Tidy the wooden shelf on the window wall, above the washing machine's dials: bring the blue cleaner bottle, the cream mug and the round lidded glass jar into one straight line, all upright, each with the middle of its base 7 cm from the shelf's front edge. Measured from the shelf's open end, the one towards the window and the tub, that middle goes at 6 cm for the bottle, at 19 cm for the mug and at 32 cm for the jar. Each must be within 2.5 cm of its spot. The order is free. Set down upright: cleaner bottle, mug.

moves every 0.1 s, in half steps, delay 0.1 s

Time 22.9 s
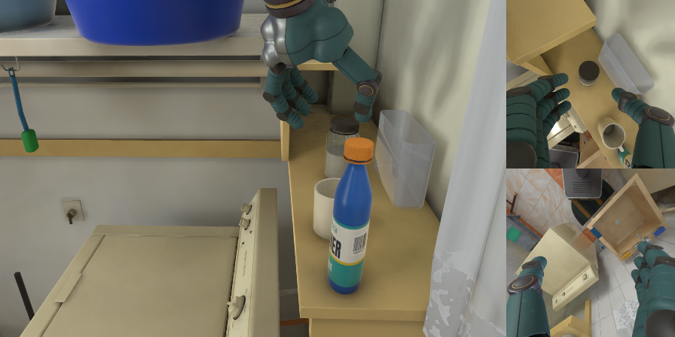C526 R421547184501600499574500567202t500381732i537616735m500616735r463616735e314443208 L539564441537585536580490441098t500564732i537439734m500438734r463439734e425468338

L528566530
L526564529
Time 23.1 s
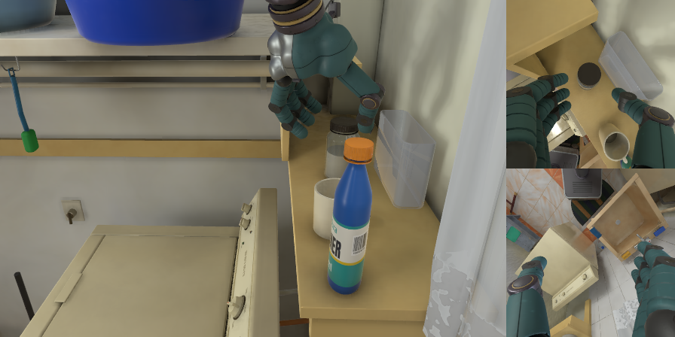C526 R421547184500600499574500567202t500381732i537616735m500616735r463616735e314443208 L542571444537586536580490441098t500564732i537439734m500438734r463439734e429474341

L524564528
L523562527
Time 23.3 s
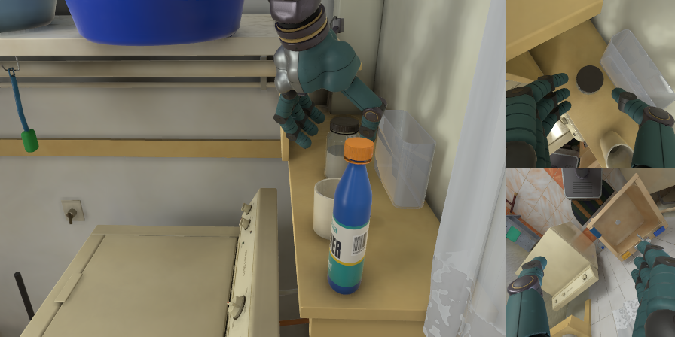C526 R421547184500600499574500567202t500381732i537616735m500616735r463616735e314443208 L545580449537586536580491441098t500564732i537439734m500438734r463439734e432480344

L521552523
L516540515
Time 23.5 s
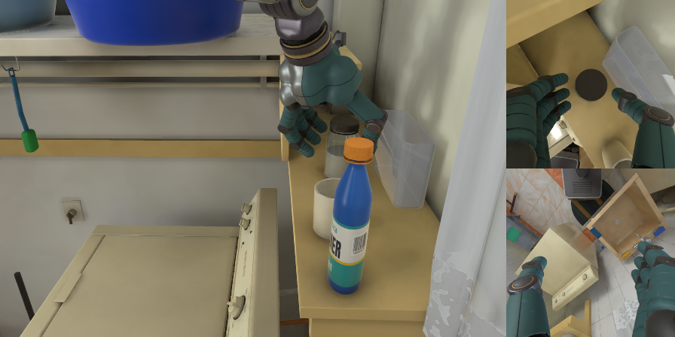C526 R421547184500600499574500567202t500381732i537616735m500616735r463616735e314443208 L547584451537586536580490441098t500564732i537439734m500438734r463439734e434485347

L508520506
hold
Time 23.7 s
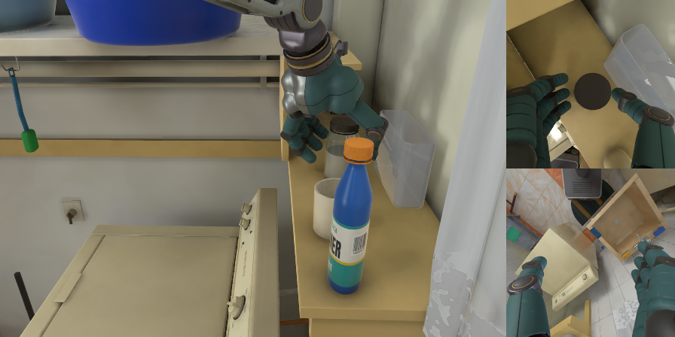C526 R421547184500600499574500567202t500381732i537616735m500616735r463616735e314444208 L548588452537586536580490441098t500564732i537439734m500438734r463439734e436488348

hold
L499494497
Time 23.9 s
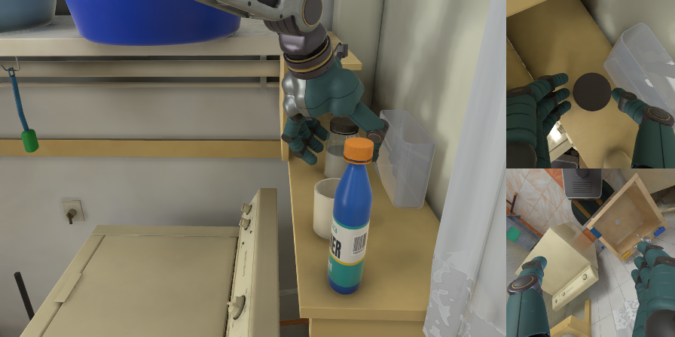C526 R421547184500600499574500567202t500381732i537616735m500616735r463616735e315444208 L548587452538585537580490441098t500564732i537439734m500438734r463439734e435487348

Lt500497500i500503500m500503500r500503500
Lt500492500i500508500m500508500r500508500
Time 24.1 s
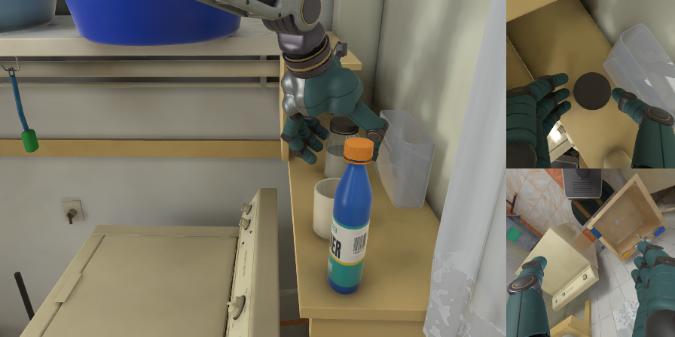C526 R421547184500600499574500567202t500381732i537616735m500616735r463616735e314443208 L548587452538585537580490441097t500564732i537439734m500439734r463439734e435487348

Lt500488500i500512500m500512500r500512500
Lt500488500i500512500m500512500r500512500
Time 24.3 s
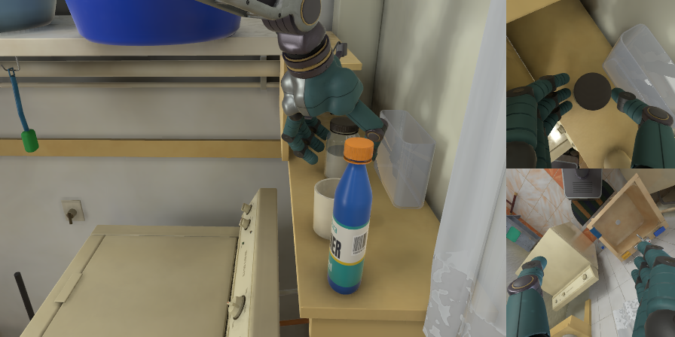C526 R421547184500600499574500567202t500381732i537616735m500616735r463616735e314443208 L548587452538585537580490441084t500558732i537446734m500445734r463446734e435487348

Lt500488500i500512500m500512500r500512500
Lt500488500i500512500m500512500r500512500
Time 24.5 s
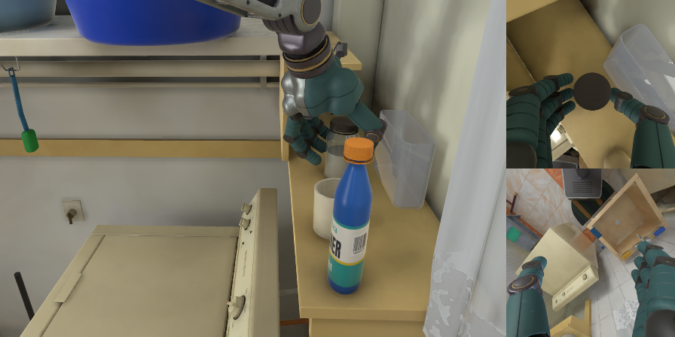C526 R421547184500600499574500567202t500381732i537616735m500616735r463616735e314443208 L548587452538585537580490441071t500551732i537453734m500452735r463453734e435487348

Lt500499499i500499500m500500499r500499500
Lt500491497i500500499m500503498r500500499
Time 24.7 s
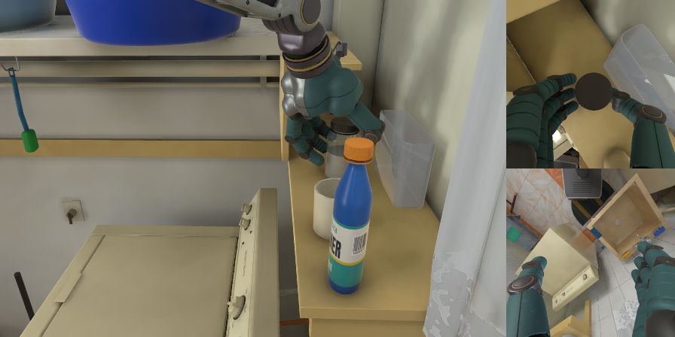C526 R421547184500600499574500567202t500381732i537616735m500616735r463616735e314443208 L548587452538585537580490441068t500549732i537456734m500453735r463456734e435487348

Lt500481494i500504498m500509497r500504498
Lt500477493i500510497m500513497r500509497
